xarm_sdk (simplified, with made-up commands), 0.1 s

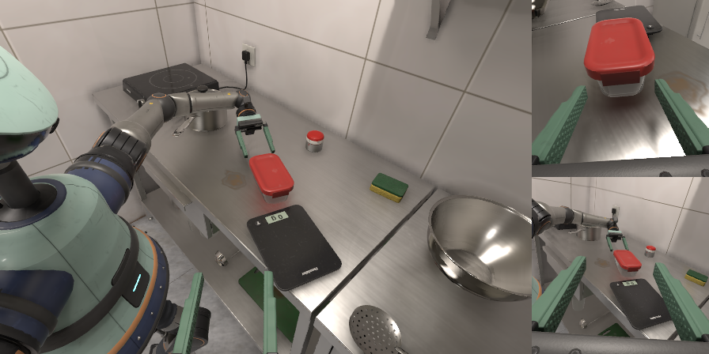R 351 -88 269, -4 100 -7, 100 5 7, 80. L 350 485 57, 34 -88 -35, -93 -36 0, 80. Camera 393 -276 622, -2 75 -66, 100 5 3
right.set_servo_cartesian([350.8, -87.7, 269.0, 135.2, -84.4, 137.2])
right.set_gripper_position(850)
left.set_servo_cartesian([349.9, 485.2, 56.9, 179.7, -69.7, -68.6])
left.set_gripper_position(850)

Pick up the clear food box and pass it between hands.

right.set_servo_cartesian([350.8, -87.6, 269.0, 135.2, -84.4, 137.3])
left.set_servo_cartesian([351.4, 482.7, 50.8, 179.8, -70.1, -68.7])
